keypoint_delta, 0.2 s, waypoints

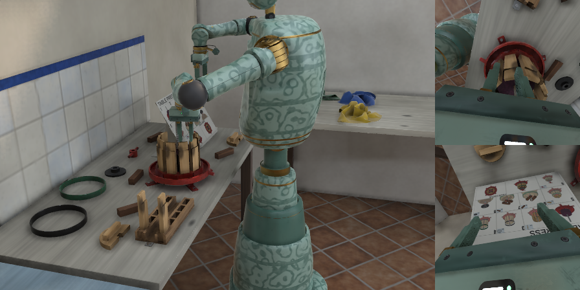R -88 493 2230, 0 100 0, -26 0 -97, 110. L -134 608 1698, 0 100 0, -99 0 11, 30. Base. Camera 821, -1 35 94, 100 2 0

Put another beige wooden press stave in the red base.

R500500500 L485501457502501478499501515 B500500500
